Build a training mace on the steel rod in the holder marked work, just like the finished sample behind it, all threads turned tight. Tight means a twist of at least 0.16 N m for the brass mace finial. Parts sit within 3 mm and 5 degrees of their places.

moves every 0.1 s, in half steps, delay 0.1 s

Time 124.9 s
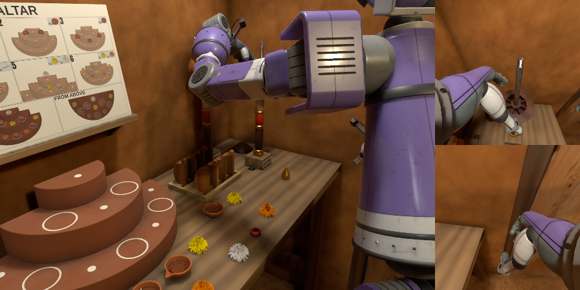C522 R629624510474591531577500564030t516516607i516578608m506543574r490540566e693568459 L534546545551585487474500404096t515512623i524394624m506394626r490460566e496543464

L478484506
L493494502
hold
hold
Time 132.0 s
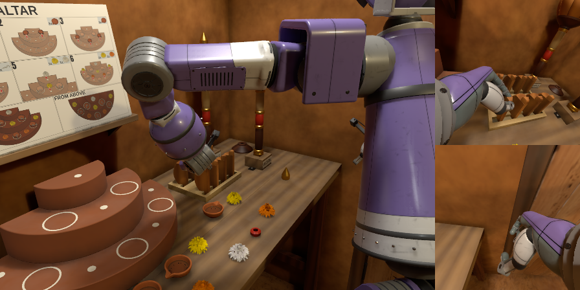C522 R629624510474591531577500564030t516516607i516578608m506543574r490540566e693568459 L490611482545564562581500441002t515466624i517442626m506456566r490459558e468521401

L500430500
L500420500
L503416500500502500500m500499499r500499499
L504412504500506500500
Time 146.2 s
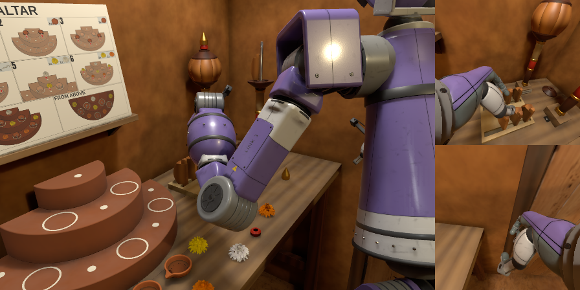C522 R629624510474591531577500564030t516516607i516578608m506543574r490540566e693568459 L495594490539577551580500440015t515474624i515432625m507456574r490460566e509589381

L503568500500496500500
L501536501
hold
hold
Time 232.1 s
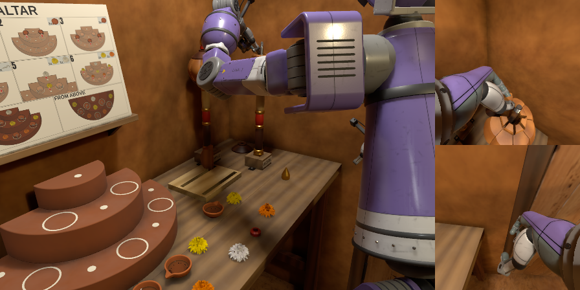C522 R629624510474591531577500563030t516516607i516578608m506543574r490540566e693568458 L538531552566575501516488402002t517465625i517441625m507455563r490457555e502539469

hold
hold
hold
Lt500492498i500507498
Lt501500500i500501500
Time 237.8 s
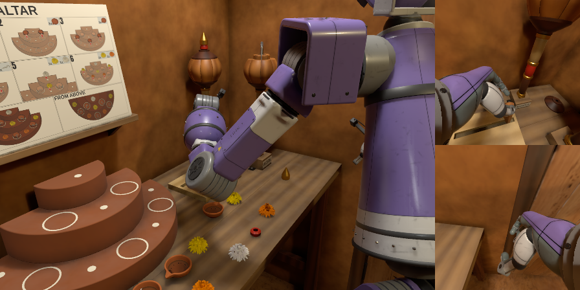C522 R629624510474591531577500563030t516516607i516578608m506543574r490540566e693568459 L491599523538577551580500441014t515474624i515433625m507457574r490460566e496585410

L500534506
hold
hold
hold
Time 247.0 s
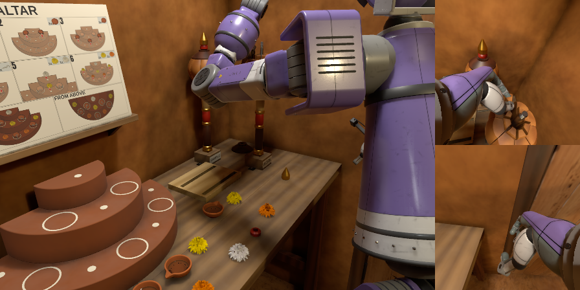C522 R629624510474591531577500564030t516516607i516578608m506543574r490540566e693568459 L531530547544573552584486448002t515466624i516442626m507455563r489457556e498544465

L511500505500514506500
L504500504500510503500
hold
hold
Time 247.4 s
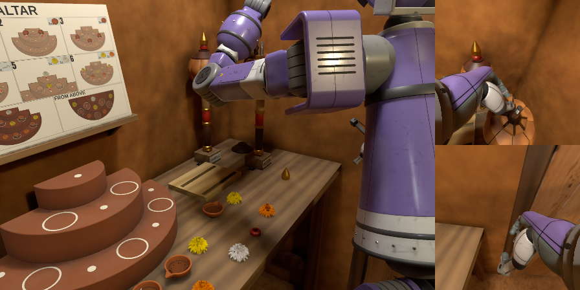C522 R629624510474591531577500564030t516516607i516578608m506543574r490540566e693568459 L533531548544575549581490442002t516466624i516442626m507455563r489457556e499544465

hold
Lt500492498i501508497
Lt501500500i500501500
Lt500501500i500499500
Lt500501500i500498500
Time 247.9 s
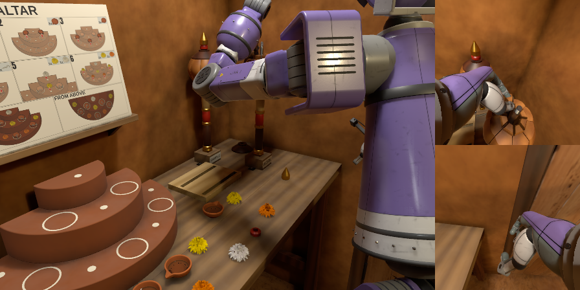C522 R629624510474591531577500564030t516516607i516578608m506543574r490540566e693568459 L533531548545575549581490442004t516467624i516442626m507455563r489457556e499544465

Lt500502500
Lt500502500i500498500
Lt500503500i499497500
Lt500501500i499497500m500501503r500501503
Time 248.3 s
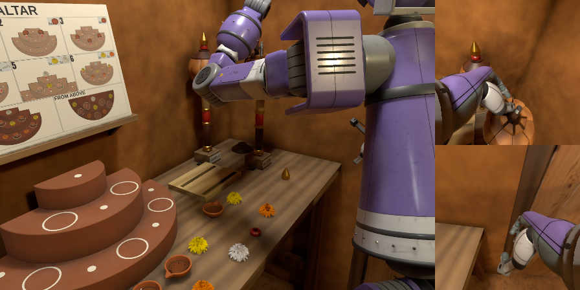C522 R629624510474591531577500564030t516516607i516578608m506543574r490540566e693568459 L533531548545575549581490442007t516469624i516440626m507455563r489457556e499544465

Lr500501505
Lm499501507r501501505
L500496500t499500500m499501504r501501506
L497486500r500501505
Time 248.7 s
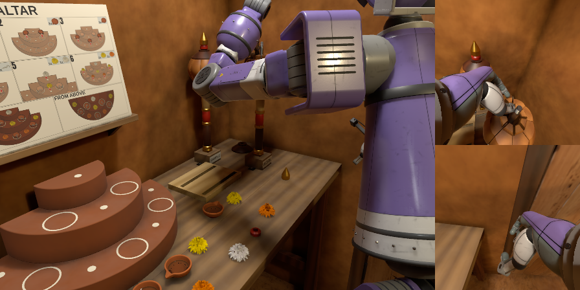C522 R629624510474591531577500564030t516516607i516578608m506543574r490540566e693568459 L533531548545575549581490442009t516470624i515436626m507456566r490458560e499544465

L497478500m500500502r500501504
L499478501
L493484504m500500502
L482494511m500500502
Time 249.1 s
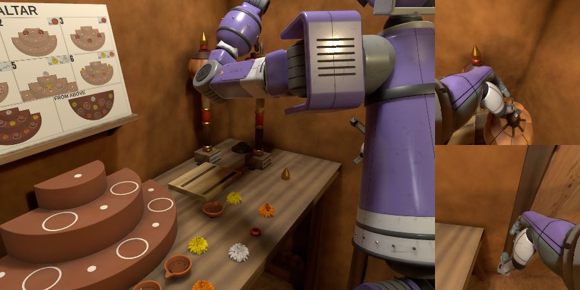C522 R629624510474591531577500563030t516516607i516578608m506543574r490540566e693568459 L533526548545575549581490442009t515470624i515436626m506457570r490460566e499541467

L479504511m500500502e490496493
L489512506m500500502
L499514501m500500502
L504514498m500500502
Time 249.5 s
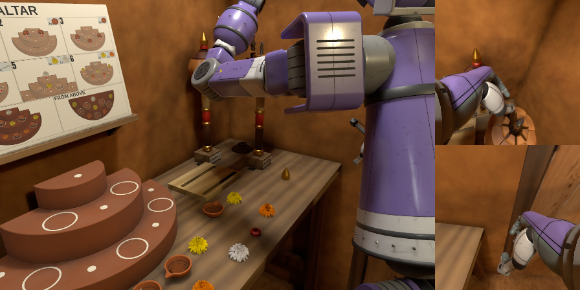C522 R629624510474591531577500564030t516516607i516578608m506543574r490540566e693568459 L530528550545575549581490442009t515470624i515436626m506457572r490460566e498541466

L508512497
L508512497
L507512498
hold
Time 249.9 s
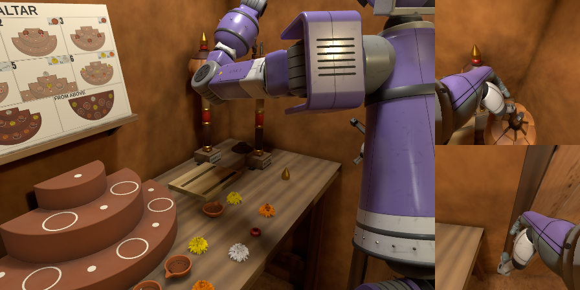C522 R629624510474591531577500564030t516516607i516578608m506543574r490540566e693568459 L531529549545575549581490442009t516471625i515436626m506457574r490460566e498543465

hold
Lt496500500
hold
L496496496
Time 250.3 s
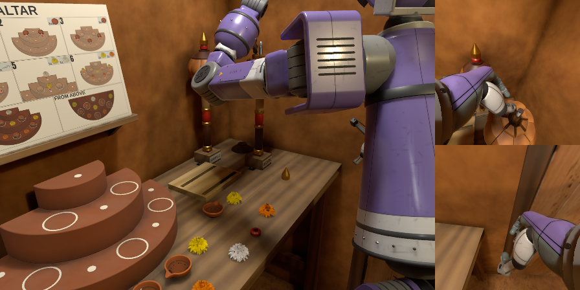C522 R629624510474591531577500564030t516516607i516578608m506543574r490540566e693568459 L531530549545575549581490442009t517470625i515436626m506457574r490460566e498543465

L487476482t495499500
L478466463499506501500t496499499
L472468439500514503500t500500499
L475492424500524503500t502500500
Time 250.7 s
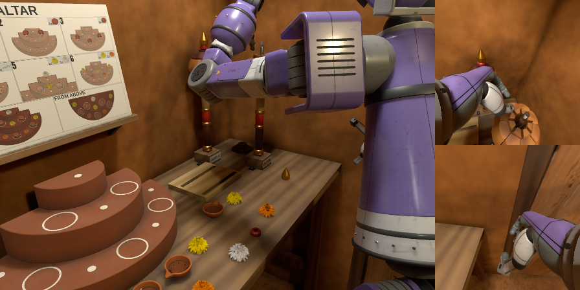C522 R629624510474591531577500564030t516516607i516578608m506543574r490540566e693568459 L528525544546575548579490440008t513470624i515436626m506457574r490460566e496541464

L482526420499534504500
L489550421497538506500e443534414
L492558418499540507500e444534401
L492558415500542506500
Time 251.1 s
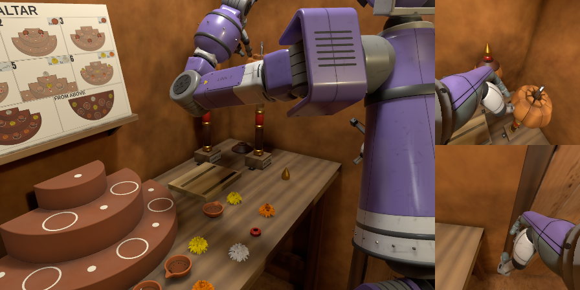C522 R629624510474591531577500564030t516516607i516578608m506543574r490540566e693568458 L525531526552577536564493423008t515470624i515436626m506457574r490460566e485546450

L490560417499542504500
L492558418499542504500
L492558418500542506500e477518390
L492558418500542506500e491530401
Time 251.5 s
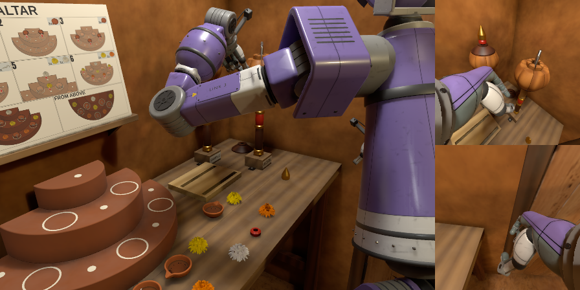C522 R629624510474591531577500564030t516516607i516578608m506543574r490540566e693568458 L523545506558580518535496406008t515470624i515436626m506457574r490460566e475552422

L493558420502540504500e509548418
L493558420502540504500e523564431
L493558420502540504500
L493554425502538504500
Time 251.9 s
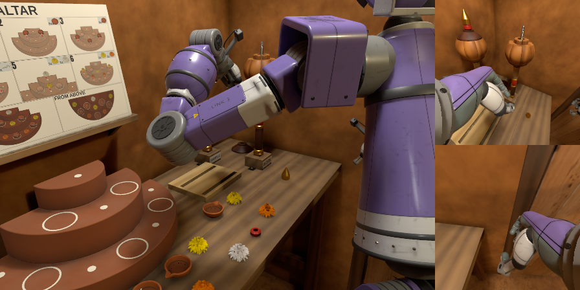C522 R629624510474591531577500564030t516516607i516578608m506543574r490540566e693568459 L521555490558581505510498401008t515470624i515436626m506457574r490460566e477561409

L495544438502530504500
L496532458500522503500
L498516482
hold
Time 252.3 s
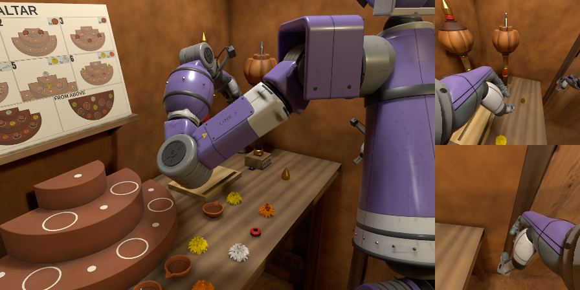C522 R629624510474591531577500564030t516516607i516578608m506543574r490540566e693568459 L520563479556583495491500400008t515470624i515436626m506457574r490460566e483571400

L500500500
hold
R499494501e497512483 L500494500e498490496
R497476503e490528449 L500478500501500501500e491466489
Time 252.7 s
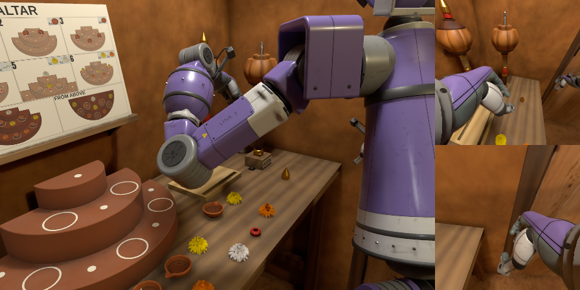C522 R629624510474591531577500564030t516516607i516578608m506543574r490540566e693569457 L520563479556583494491499400008t515470624i515436626m506457574r490460566e483570400

R499456504503500500500e479532423 L500458500e488442483
R502446504e469528410 L500446500503500500500e488430483
R501448501e456524409 L500446500e490430485
R501460499e445522410 L500460500e494436483
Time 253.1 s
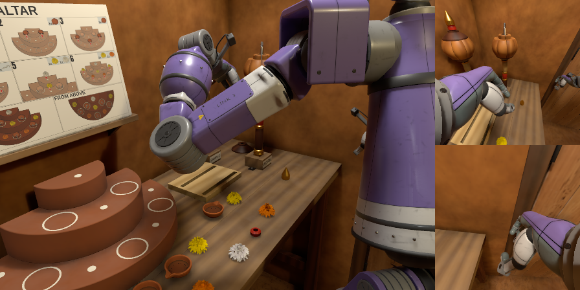C522 R629613511474591532577500564030t516516607i516578608m506543574r490540566e686575441 L520552479556583496491501400008t515470624i515436626m506457574r490460566e480557397

R501478496500502500500e433522407 L500476500497500500500e498448484
R501500493499502499500e432532420 L500498500e498470487
Re456528453
R500506497
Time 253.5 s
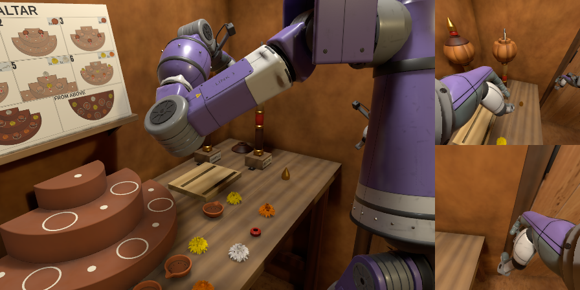C522 R629611509474592530577501563030t516516607i516578608m506543574r490540566e676578427 L520551479556583494491499400008t515470624i515436626m506457574r490460566e480549395

R500494503
L500498500500500500500
B500500501
B501500506
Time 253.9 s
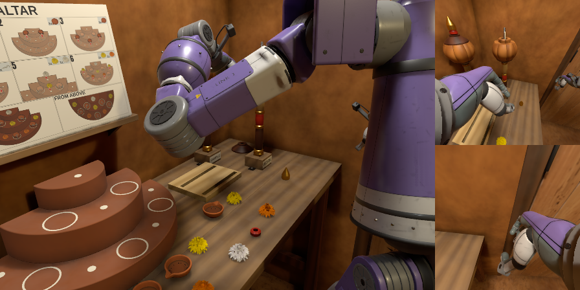C522 R629611510475592531578500563030t516516607i516578608m506543574r490540566e674580425 L520550479556583494491499400008t515470624i515436626m506457574r490460566e480550394

B502500515
B502500526
B503500537
B504501546
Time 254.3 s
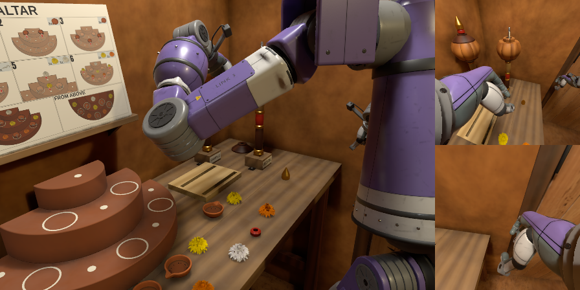C522 R623611512473592530574500567030t516516607i516578608m506543574r490540566e673580429 L516550475556583497496499400008t515470624i515436626m506457574r490460566e480550390

B506501554
B506501562
B507501569
B507501573
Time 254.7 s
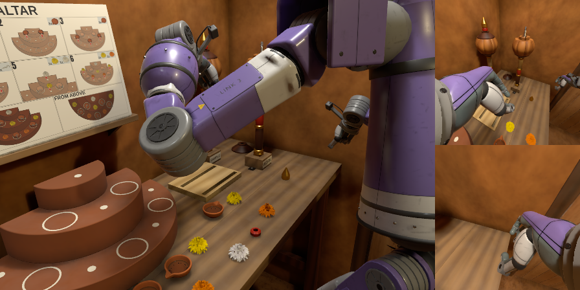C522 R602611517468592525562500579030t516516607i516578608m506543574r490540566e666580443 L503550463556583507513500401008t515470624i515436626m506457574r490460566e482550374

B508501579
B508501582
B508501581
B508501582
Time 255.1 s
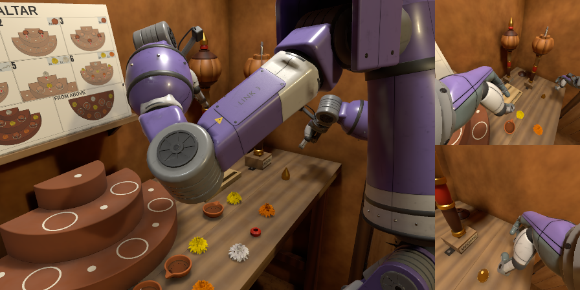C522 R573611519464592517542500591030t516516607i516578608m506543574r490540566e653580460 L489550443553583520535500406008t515470624i515436626m506457574r490460566e489550352

B507501579
B507502577
B507501573
B507501569
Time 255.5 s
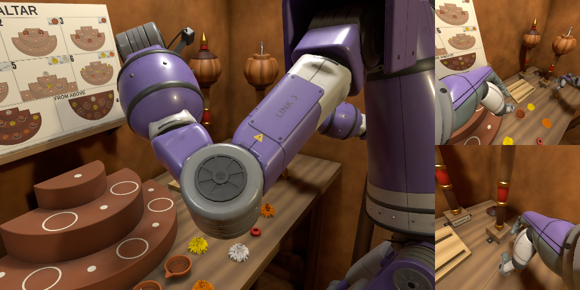C522 R545611513461592508520500598030t516516607i516578608m506543574r490540566e636580475 L481550420547583531556500417008t515470624i515436626m506457574r490460566e501550331

B506501563
B505501554
B504500545
B503500535
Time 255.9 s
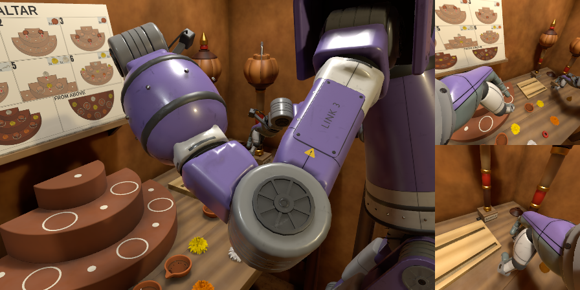C522 R525611505460592501503500600030t516516607i516578608m506543574r490540566e619580484 L477550402540583539570500428008t515470624i515436626m506457574r490460566e514550317

B503500524
B502500515
hold
hold
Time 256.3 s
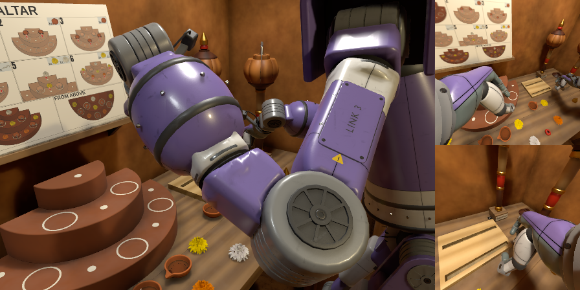C522 R517611501460592498496500600030t516516607i516578608m506543574r490540566e612580486 L477550395538583541574500433008t515470624i515436626m506457574r490460566e520550312

hold
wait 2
Ri500500501
Rt501497506i499505508
Rt502489514i499515515
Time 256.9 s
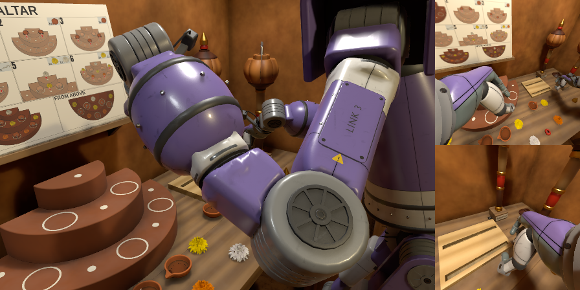C522 R518611501460592498496500600032t517515609i515580611m506543574r490540566e612580486 L477550395538583541574500433008t515470624i515436626m506457574r490460566e520549312

Rt501480515i499522514
Rt499477509i501517507
Ri501507502
Rt499493500i501504500
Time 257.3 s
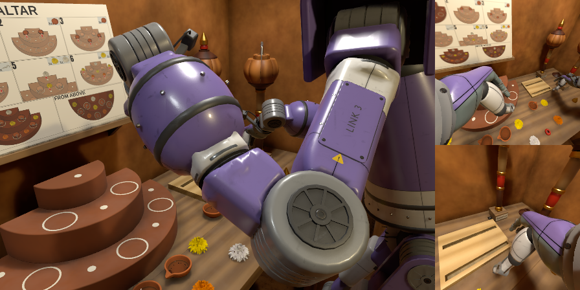C522 R518611501460592498496500600065t517493624i515602624m506543574r490540566e612580486 L477550395538583541574500433008t515470624i515436626m506457574r490460566e520549312

Rt498497499
Ri500502499
Rt499503501i500495501
R511492505493500496500t500511501i500490501
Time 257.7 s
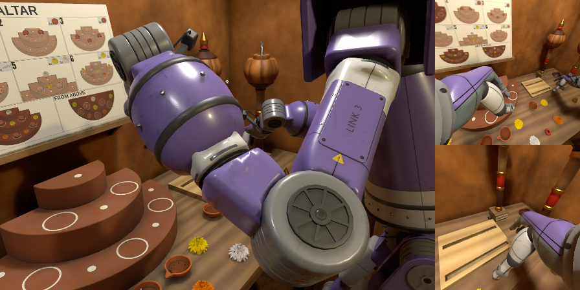C522 R518611501460592498496500600071t515488623i515604624m506543574r490540566e612580486 L477550395538583541574500433008t515470624i515436626m506457574r490460566e520549312

R529480513483500492500t500517501i500486501
R547470522473500488500i500486500
R556466525467500486500t500511500i500487500
R563462529464498486500t500512500i500487500
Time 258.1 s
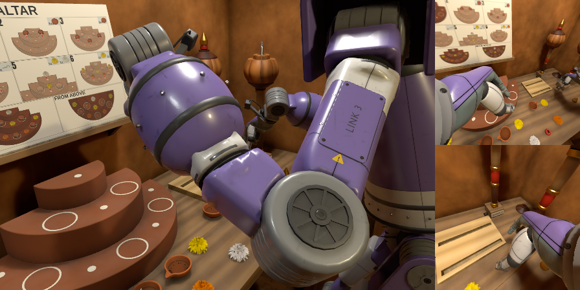C522 R525607504465593485497515599046t515505624i515588625m506543574r490540566e615578490 L477550395538583541574500433008t515470624i515436626m506457574r490460566e520550312

R568462530464496488500t500505500i500496500e542464540
R577464531463492490500t499500500i500499500e558458538
R587464532464490491500t500503500i500497500e567456527
R596468532470486497500e582458509
